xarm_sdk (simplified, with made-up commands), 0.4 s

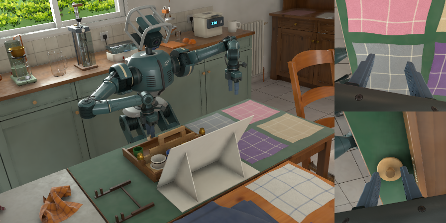R 303 -197 39, 0 0 -100, 100 -4 0, 35. L 418 299 179, -1 0 -100, 97 -23 -1, 54. Base. Camera 1778 -971 901, -78 47 -41, 55 83 -9
right.set_servo_cartesian([302.7, -197.1, 39.3, 179.8, 0.0, 87.6])
right.set_gripper_position(273)
left.set_servo_cartesian([418.4, 299.4, 179.4, -179.4, -0.1, 76.7])
left.set_gripper_position(417)
base.move(0.0, 0.0, 0.0)

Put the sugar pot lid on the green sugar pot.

right.set_servo_cartesian([302.8, -197.3, 26.1, 179.8, 0.0, 87.7])
left.set_servo_cartesian([418.6, 299.2, 179.6, -179.4, -0.1, 76.7])
base.move(0.0, -0.1, 0.0)
